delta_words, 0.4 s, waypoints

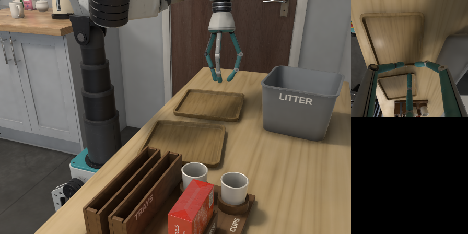R 142 374 1040, 1 97 -23, 66 -18 -73, 35, tips 0 -24 200, 20 12 200, -20 12 200. Base. Camera 497, -1 44 90, 100 1 0

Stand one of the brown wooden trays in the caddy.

R right 4 down 72 away 158 tipnear 3 ccw 2 tipleft 6 open 1t500500500i500500500m500500500 B500500500
